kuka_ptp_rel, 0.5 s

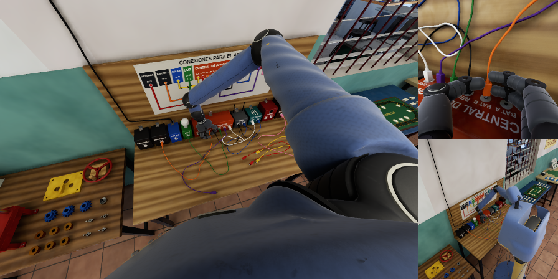R joints 90 24 -130 92 -68 -6 71, 730 -256 35, -4 -32 -95, 3 95 -32, 7, tips 0 -17 158, 15 9 161, -15 15 160. Torso joints 873. Base. Head -20 54. Camera 127 -30 878, 55 -20 -81, -34 -94 0

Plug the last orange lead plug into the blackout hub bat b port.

PTP_REL {A1 -0.23, A2 -0.44, A3 0.14, A4 -1.92, A5 0.06, A6 0.72, A7 -1.32}
GRIP(0.0)
SET_thumb({thumb_x 0.0, thumb_y 3.8, thumb_z -2.7})
SET_index({index_x 0.0, index_y -2.7, index_z -1.4})
SET_middle({middle_x 0.0, middle_y -2.9, middle_z -1.8})
